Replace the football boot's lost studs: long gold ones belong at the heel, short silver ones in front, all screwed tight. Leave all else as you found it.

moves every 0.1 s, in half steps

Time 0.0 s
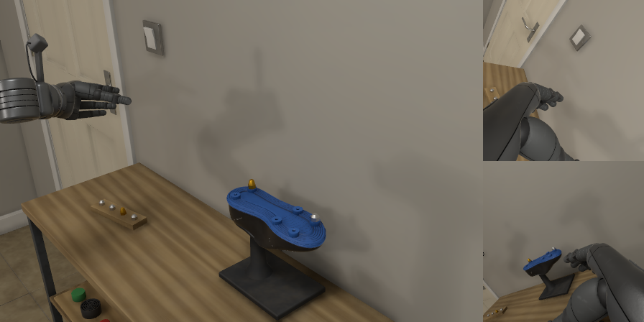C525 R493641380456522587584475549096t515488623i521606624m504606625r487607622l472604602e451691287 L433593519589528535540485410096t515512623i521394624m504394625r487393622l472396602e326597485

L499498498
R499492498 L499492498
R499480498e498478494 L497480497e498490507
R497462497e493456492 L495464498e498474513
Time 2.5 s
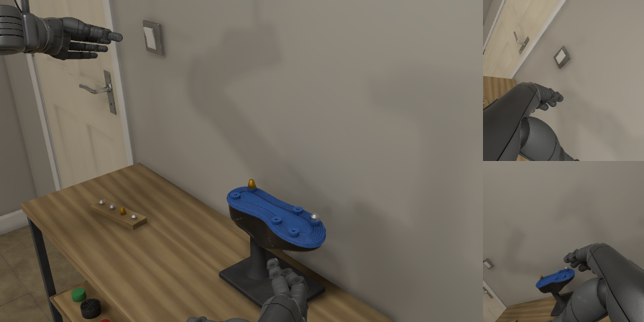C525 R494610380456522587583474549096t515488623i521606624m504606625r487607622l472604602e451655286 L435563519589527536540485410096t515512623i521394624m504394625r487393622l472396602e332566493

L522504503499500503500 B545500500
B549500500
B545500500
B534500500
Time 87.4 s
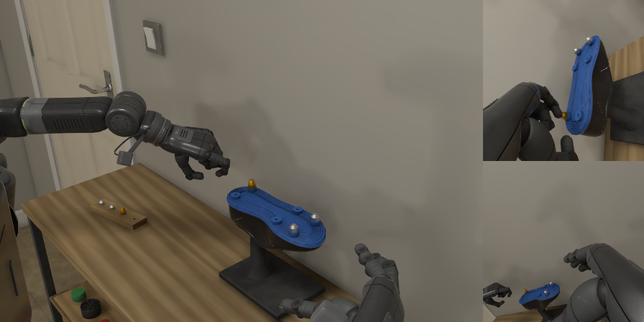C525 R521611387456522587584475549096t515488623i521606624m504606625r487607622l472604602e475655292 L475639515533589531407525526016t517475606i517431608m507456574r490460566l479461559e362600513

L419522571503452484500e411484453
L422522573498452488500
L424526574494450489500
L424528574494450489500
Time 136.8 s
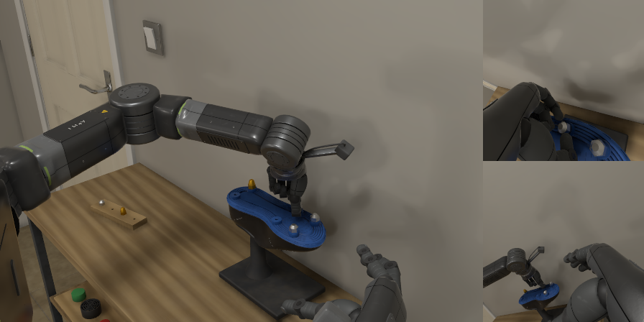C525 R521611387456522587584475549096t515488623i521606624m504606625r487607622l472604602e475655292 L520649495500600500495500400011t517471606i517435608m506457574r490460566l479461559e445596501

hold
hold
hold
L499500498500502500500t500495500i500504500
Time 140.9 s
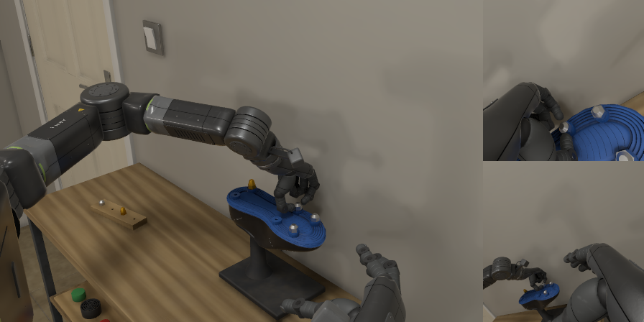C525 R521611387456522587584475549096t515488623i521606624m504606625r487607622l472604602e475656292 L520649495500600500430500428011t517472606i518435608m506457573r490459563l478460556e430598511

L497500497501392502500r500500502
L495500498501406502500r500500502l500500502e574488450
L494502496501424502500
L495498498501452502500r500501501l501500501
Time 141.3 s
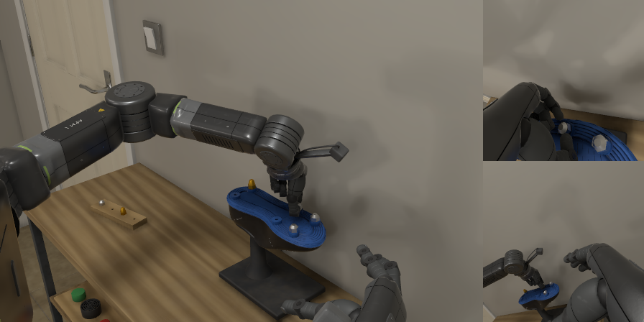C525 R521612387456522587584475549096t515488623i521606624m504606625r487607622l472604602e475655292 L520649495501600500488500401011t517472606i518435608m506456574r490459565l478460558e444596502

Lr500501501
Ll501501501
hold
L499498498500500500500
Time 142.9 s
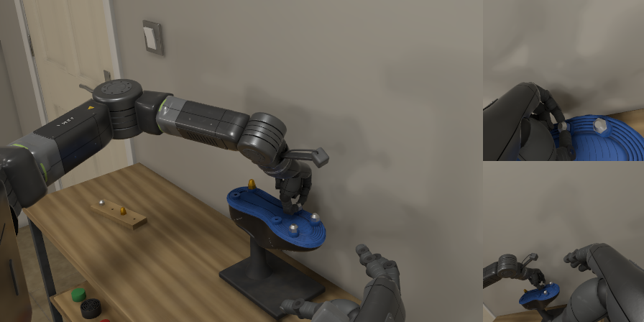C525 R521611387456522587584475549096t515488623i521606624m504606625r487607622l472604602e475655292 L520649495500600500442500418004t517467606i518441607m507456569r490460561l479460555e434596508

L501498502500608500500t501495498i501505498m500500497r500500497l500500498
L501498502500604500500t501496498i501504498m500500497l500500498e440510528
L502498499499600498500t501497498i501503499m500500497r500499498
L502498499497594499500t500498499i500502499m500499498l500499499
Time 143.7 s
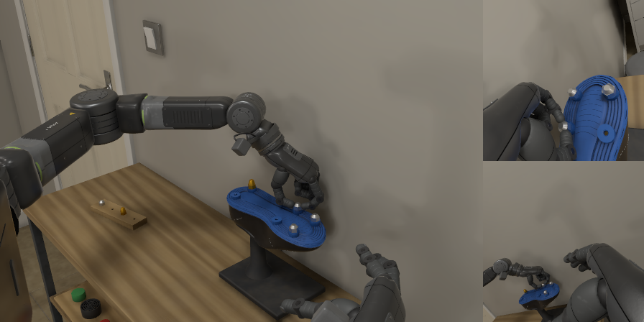C525 R521611387456522587584475549096t515488623i521606624m504606625r487607622l472604602e475655292 L521649495500600501406499535005t518467606i518440608m507456566r490458559l478459553e422602514

L501498497497558499500r500500502l500501502
L501498497498532501500m500500502r500500501
hold
hold
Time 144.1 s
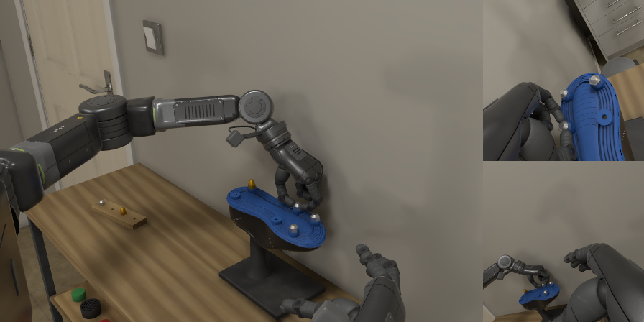C525 R521611387456522587584475549096t515488623i521606624m504606625r487607622l472604602e475655292 L521649495500600500419500559004t519467606i518440608m507456568r490459561l478460555e426604513

Lt499498499
Lt499499499m500500499
L499498498500498500500t500499500i500501500m500500499
L499498498500494500500t500501500i500499500m500500501e496490501
L499494498500486500500t500501500m500500501
L497492499500474500500t500502500i500498500
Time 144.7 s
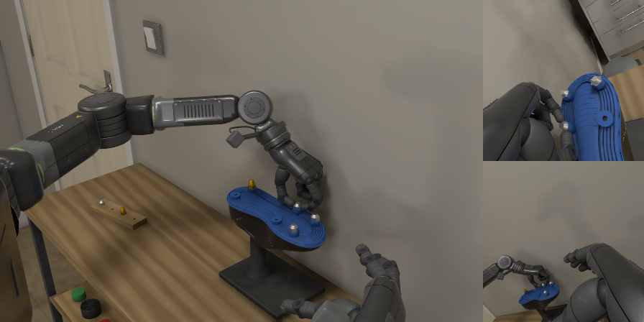C525 R521611387456522587584475549096t515488623i521606624m504606625r487607622l472604602e475655292 L521649495500600500417500555006t519469607i518439608m507456569r490459561l478460555e425603513

L497494499501452502500t500503500i500497500
L496494499501430502500t500503500i500496500
L495496498500416500500i499497500m500500501r500500502l500500501
L495496498501412497500t499500500m500500503r500501503l501501502
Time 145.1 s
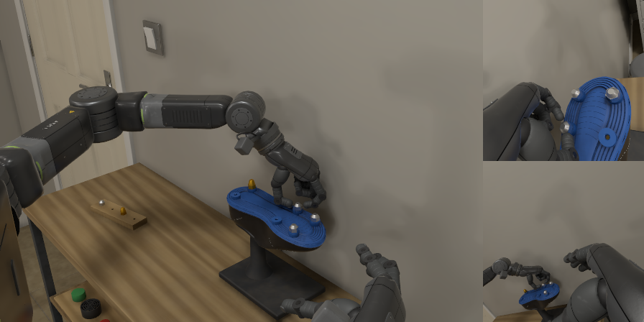C525 R521611387456522587584475549096t515488623i521606624m504606625r487607622l472604602e475655292 L521649495499600500401499515011t519472607i518436608m507456569r490459561l478460555e421600515

L497498497502410499500m500500504l501501503
Re500502500 L497498499500404500500m500500504r500501503e526498491
L497500499500398500500l500500502
L497502499500394500500r500500502
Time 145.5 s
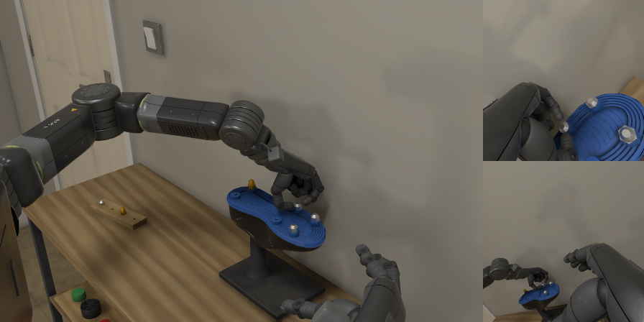C525 R521612387456522587584475549096t515488623i521606624m504606625r487607622l472604602e475655292 L520649495500600499412499452011t518471607i517435608m507456573r490460565l479461558e425599513

L497498497502394499500l500500501e574486463
L497500497503394501500
L497498497501398502500e581482448
L495500498501412502500
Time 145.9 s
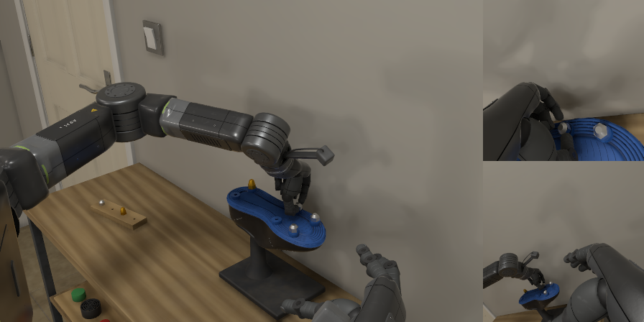C525 R521611387456522587584475549096t515488623i521606624m504606625r487607622l472604602e475655292 L520649495500600500465500406011t518471607i517435608m507456574r490460566l479461559e439597505

L495498498501432502500
L495502498501460502500
hold
L497498499
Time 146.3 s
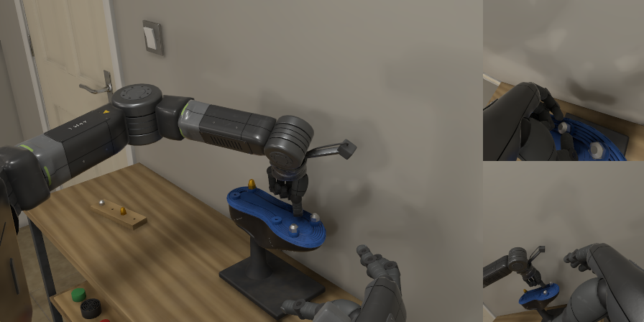C525 R521612387456522587584475549096t515488623i521606624m504606625r487607622l472604602e474655292 L520649495500600500497500400011t518471607i517435608m507456574r490460566l479461559e446596500

hold
L497498499
L497498499500502500500t499496500i500503500
L497498499500504500500t500497499i501503499
L496498501500504500500t500498500i501502500
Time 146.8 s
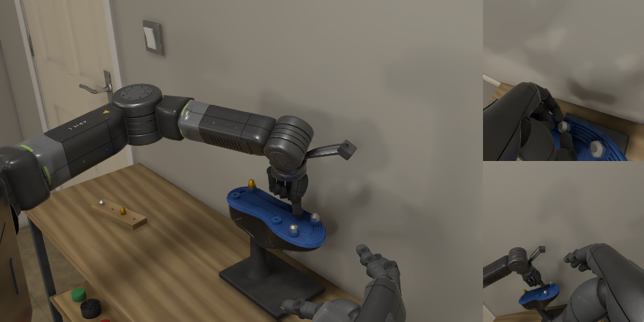C525 R521611387456522587584475549096t515488623i521606624m504606625r487607622l472604602e474655292 L520649494500600500496500400007t517469607i518437608m507456574r490460566l479461559e446596500

L496498501500506500500t500500499i500501499
L498498501500506500500t500496498i500504498m500500498r500500498l500500499
L498498501500508500500t501493497i501507497m500500497r500500497l501500497
L498498501500532500500t501492497i502507497m500500497
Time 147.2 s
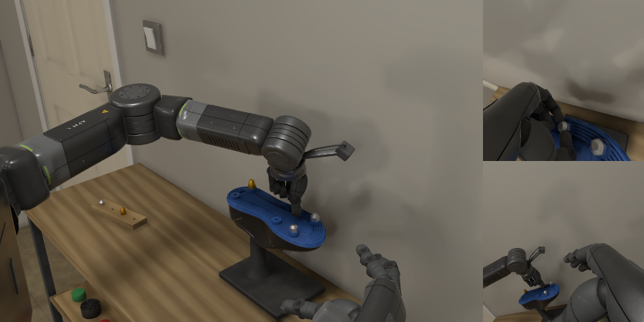C525 R521611387456522587584475549096t515488623i521606624m504606625r487607622l472604602e474655292 L520650494500600500491500400005t518468606i518440606m507456572r490460564l479461558e445596501

L499498503500570500500t501491497i501507498m500500497r500500497l501499497e448494538
L499498503498598501500m500500497r500500497l501499497
L499498503498606501500t501491496m500500497
L501500502500608500500t501492496i501507497m500500497r500500497l500500498
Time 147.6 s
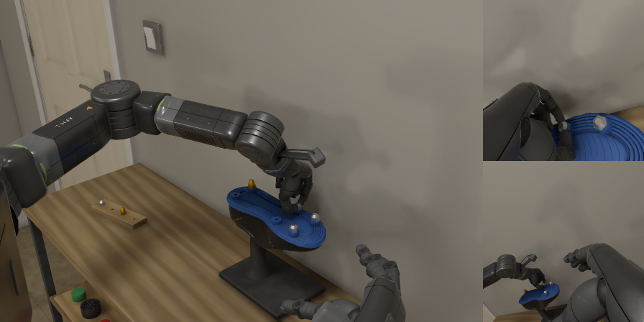C525 R521611387456522587584475549096t515488623i521606624m504606625r487607622l472604602e475655292 L520649495499600500438499421004t518467606i518440607m507456568r490460561l480460554e433596509

Re502500499 L501500502499608498500t500493496i501506497m500500497l500500498e429512534
L500500500499606498500t501494497i501505498m500500497r500499497l500500498
L500500500497598499500t501495497i501504498m500500497l500499498
L500498500497592499500t500496498
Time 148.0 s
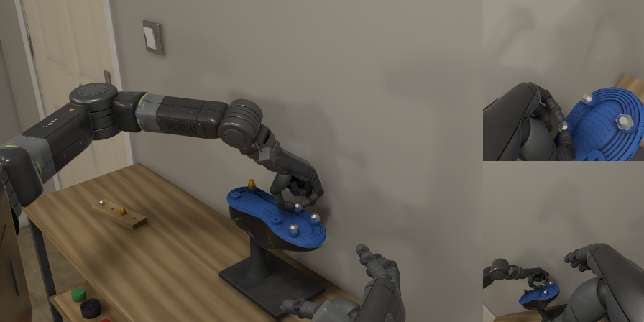C525 R521611387456522587584475549096t515488623i521606624m504606625r487607622l472604602e475655292 L520649495499600500402499482004t518467606i518440607m507456565r491459558l479460552e421599514

L502498499499588498500i500503499m500499498r499499499
L501498497499586498500l500499499
L501498497499580498500r499499499
L501498497498572501500r500499499e536512487
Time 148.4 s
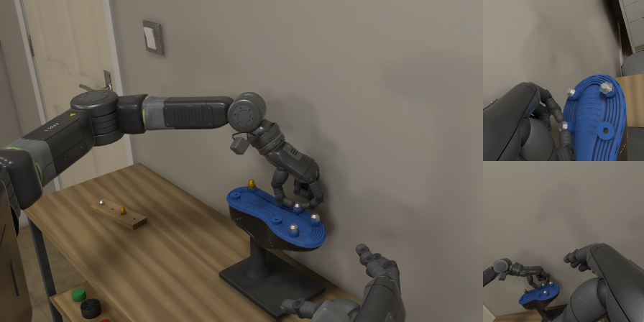C525 R521611387456522587584475549096t515488623i521606624m504606625r487607622l472604602e475655292 L521649495500600501408500539004t518467606i518440607m507455563r490458557l478459551e422603514

L499498498498550501500t500497499r500498499
L499498498498524501500r500499500
Lm500500501
Ll500500501
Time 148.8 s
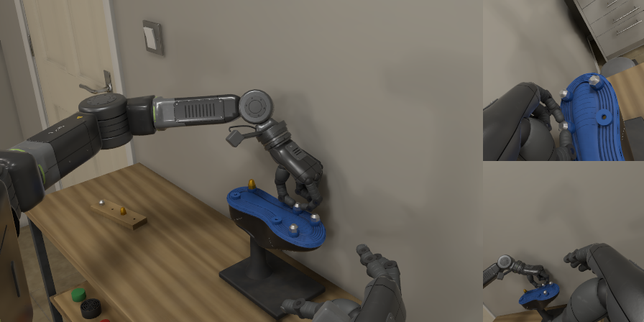C525 R521611387456522587584475549096t515488623i521606624m504606625r487607622l472604602e475655292 L521649495500600500419500559004t518467606i518440607m507455563r490457556l478458551e426604513

L499498498500500500500
Lt500498499i500502499
L497498499500498500500t500499500i500501500l500500499
L497498499500492500500t500501500i500499500m500500499
L497494499500484500500t500502500i500498500
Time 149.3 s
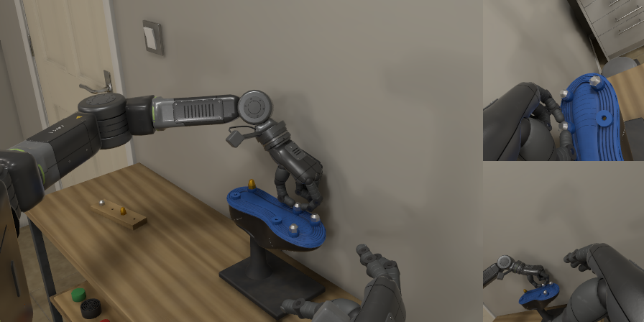C525 R521611387456522587584475549096t515488623i521606624m504606625r487607622l472604602e475655292 L521649495500600500417500556006t518468607i518440607m507455563r490457556l478458551e426604513

L497492499500468500500t500503500i500498500
L496492501500444500500t500503500i500497500
L496496499502424499500i500497500m500501504r500501502l501500501
L496498499502416499500i499497500m500501506r500503504l501502505e479472506
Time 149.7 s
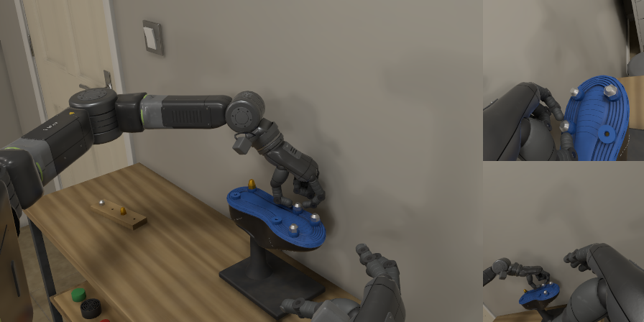C525 R521611387456522587584475549096t515488623i521606624m504606625r487607622l472604602e475655292 L520649495499600501402499519010t518471606i518436607m507456565r490458557l478459551e421601515

L497496497499414498500m500500507r500502506l501501504
Re500498500 L499496498499408498500t499500500m499500506r500501504l500502506e513496495
L497500497500402500500m499500505l500501504
L497502499500396500500m500501504r500500502l500501504
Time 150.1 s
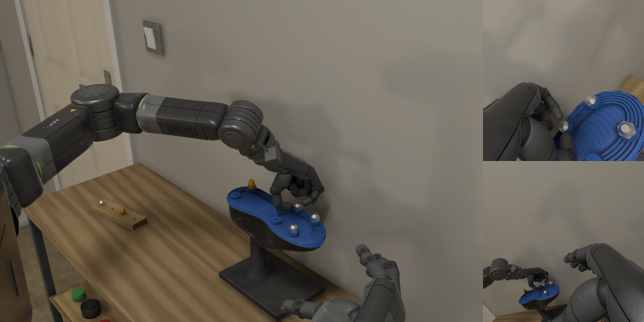C525 R521612387456522587584475549096t515488623i521606624m504606625r487607622l472604602e475655292 L520649495500600499410499456011t517471606i517435607m506456572r490460562l478461558e423599514

L497498499502394499500m500500502r500500502
L497500497503394501500m500500501r500500502e574490463
L496500495501394502500r500500502l501500501e584482451
L497500497501400502500m500500501r500500502
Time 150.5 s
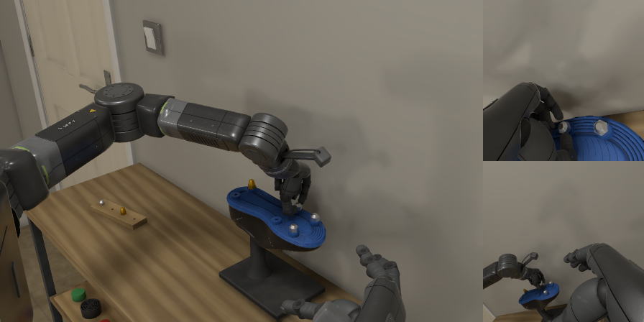C525 R521611387456522587584475549096t515488623i521606624m504606625r487607622l472604602e475655292 L520649495500600500462500408011t517471607i517435607m506457574r490460565l479461559e436597507

L497496497501416502500e564492454
L494502496501440502500
L495498498501470502500
hold
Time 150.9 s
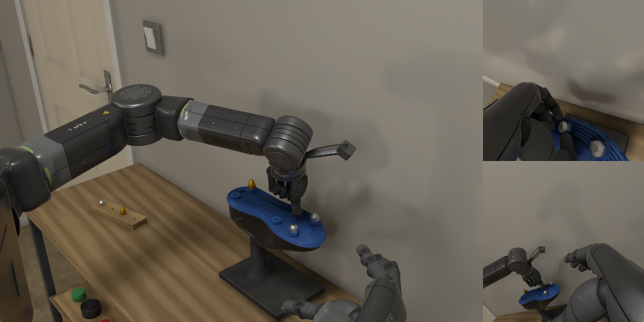C525 R521611387456522587584475549096t515488623i521606624m504606625r487607622l472604602e475655292 L519650495500600500496500400011t517471607i517435607m506457574r490460566l479461560e446597501

L497498499500498500500
L497498499500500500500
Lt500498500i500502501
L498498501500502500500t500495500i500504501
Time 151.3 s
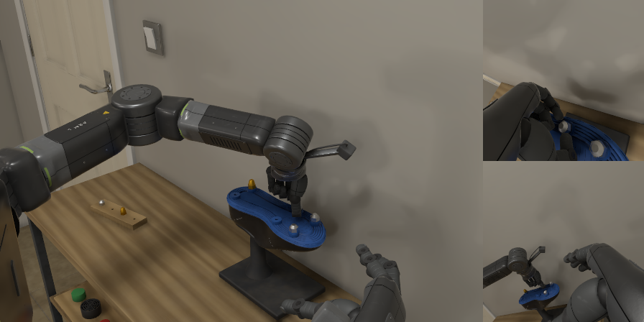C525 R521611387456522587584475549096t515488623i521606624m504606625r487607622l472604602e475655292 L519650494500600500496500400009t517470606i517435608m506457574r490460566l479461560e446597500

L498498501500504500500i500505500
L498498501500506500500t500499499i500502499
Lt501497497i501503497m500500498r500500498l500499498
L498498501500506500500t501493496i501506496m500500497r500500497l501500497
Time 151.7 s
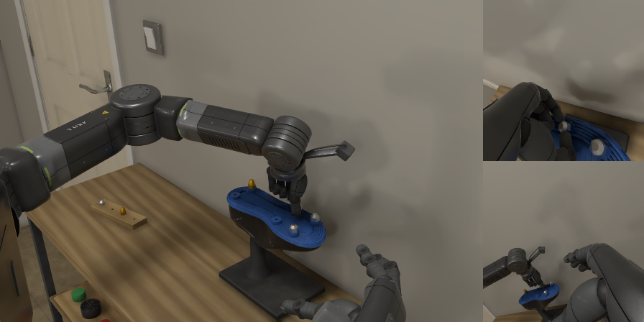C525 R521611387456522587584475549096t515488623i521606624m504606625r487607622l472604602e475655292 L519650494500600500493500400005t518468605i518439606m506457573r490460565l479461559e445597501

L498498501500514500500t501492496m500500497r500500497l501500497
L499498503500546500500t501491497i501507498m500500497r500500497l501500497
L499498504500584500500m500500497r500500497e439496543
L501498504497610499500m500500497l500500498
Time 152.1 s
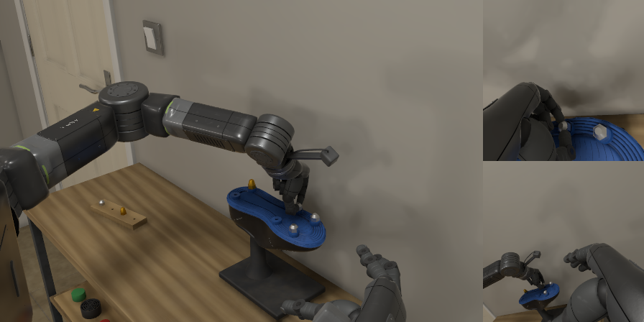C525 R521611387456522587584475549096t515488623i521606624m504606625r487607622l472604602e475655292 L520649495499600500455500411004t517467606i518440607m506457569r490460561l479461555e439596505

L501500504497616499500m500500497r500500497l500500498
L501500502500614500500t501493496i501505497m500500497l500500498e421510541
L501500502500608500500t501494497i501504498m500500497r500499497l500499498
L502500499499596498500t500495497i500503498m500500497l500499498
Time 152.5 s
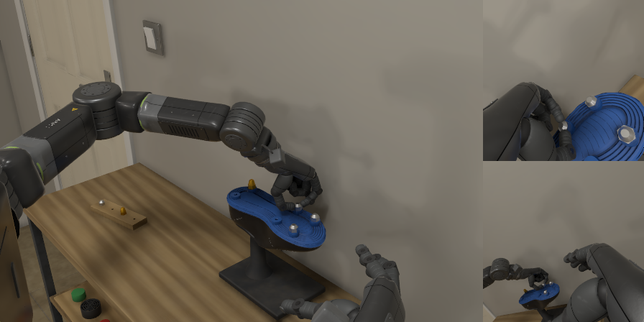C525 R521612387456522587584475549096t515488623i521606624m504606625r487607622l472604602e475655292 L520650495499600500406499466004t518467606i518440607m506457566r490459558l479460553e424598513

L502498499499582498500t500495498
L502498499499556498500m500499498r500499499l500499499
L502498499499526498500l500499499
Lm500499499r499499499
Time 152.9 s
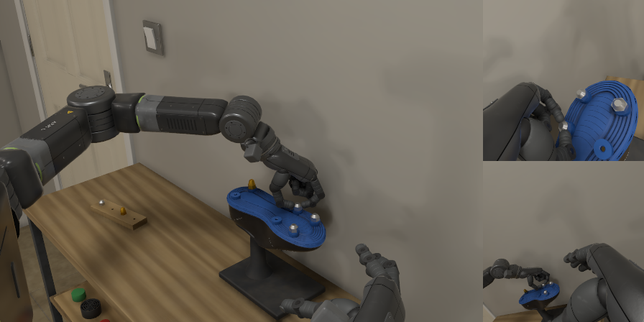C525 R521611387456522587584475549096t515488623i521606624m504606625r487607622l472604602e475655292 L520649495500600500400500499004t518467606i518440607m506456563r490458557l478459551e420600515

Lm500499499r499499499l500499499
hold
Lt500497498i500502499
L500498500500496500500t500499500i500501500
L500498500500492500500t500501500i500499500m500501501r500501501l500501501
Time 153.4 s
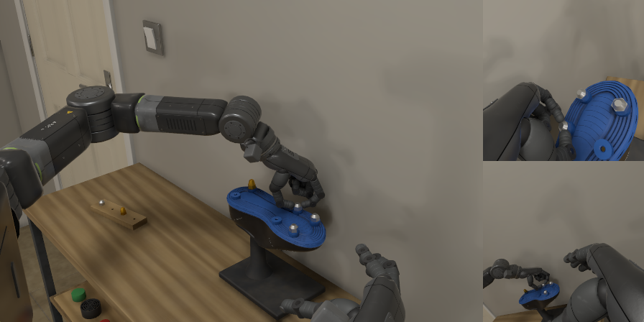C525 R521611387456522587584475549096t515488623i521606624m504606625r487607622l472604602e475655292 L520649495500600500400500497005t518467606i518440607m506455563r490458556l478458551e420600515

L499496498500482500500t500502500i500498500
L497494499498466501500t500503501i500497500
L497496497500438500500t500503501i500497500
L495498498501412502500t500502500
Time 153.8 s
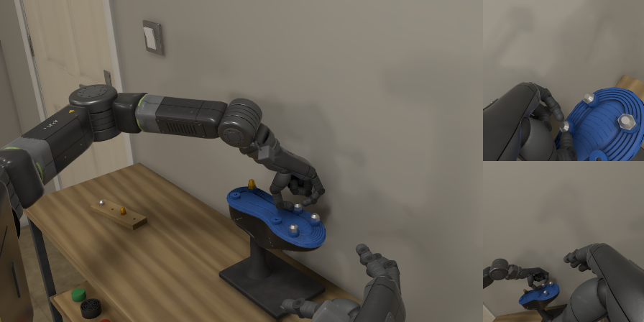C525 R521611387456522587584475549096t515488623i521606624m504606625r487607622l472604602e475655292 L520649495500600500406500467009t518470607i518437607m506456563r490459557l478459552e421600514

L497500497500398500500m500501505r500500502l501501502
L497500497502392499500i499499500m500501507r500501506l501502503
L497500497502404499500i499499501m500501507l501501506
L497498497503424501500m500500505r500500503
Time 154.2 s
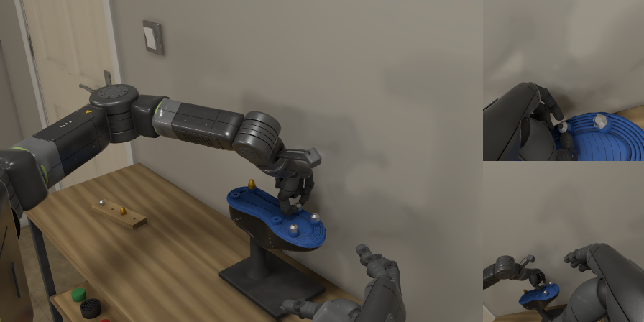C525 R521612387456522587584475549096t515488623i521606624m504606625r487607622l472604602e475655292 L520650495500600500448500415010t518471606i518435607m506457571r490460562l478461556e433599509

L497496499501456502500i500499501m500499503r500500502l501500503
L497496497501482502500m500499503r500500502l500500502
hold
Lr500500502l500500501
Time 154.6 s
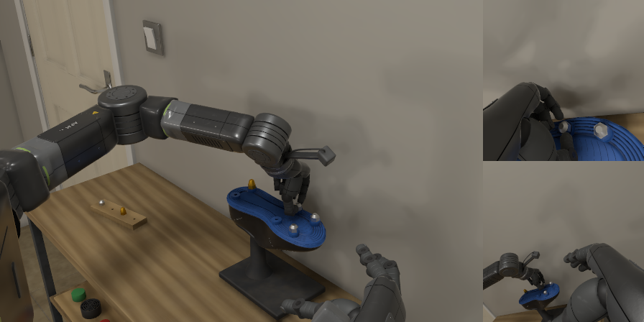C525 R521611387456522587584475549096t515488623i521606624m504606625r487607622l472604602e475655292 L520649495500600500460500409010t518471606i518435608m506456574r490460564l478461559e438598506

Lr500500502
Lt499495500i500505500
L498498501500504500500
Lt500496500i501505500
L498498501500506500500t501502500i501505500
